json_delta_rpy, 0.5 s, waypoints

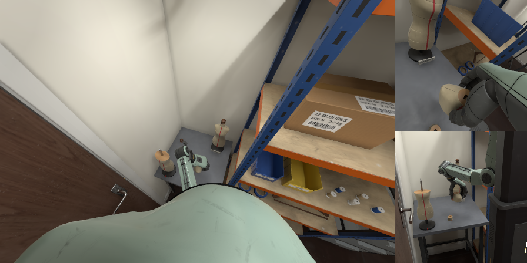R 468 159 178, 2 14 -99, 34 -93 -12, 57, tips 20 18 149, 28 94 150, 5 94 150, -16 89 145. Base. Head 21 52. Camera 100 27 1085, 57 22 -79, 36 -93 0

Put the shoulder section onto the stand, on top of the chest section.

{"arm": {"position": {"x": -13.3, "y": 79.4, "z": 103.8}, "rotation": {"roll": 0.4, "pitch": -0.1, "yaw": 33.3}, "grip": 0.37, "thumb": {"thumb_x": 1.9, "thumb_y": 37.0, "thumb_z": -9.0}, "index": {"index_x": -0.6, "index_y": -21.8, "index_z": -4.1}, "middle": {"middle_x": 0.8, "middle_y": -12.5, "middle_z": -2.4}, "ring": {"ring_x": 0.4, "ring_y": -3.3, "ring_z": -0.6}}, "base": {"forward": 0.1, "left": 0.0, "turn_left": 0.0}}
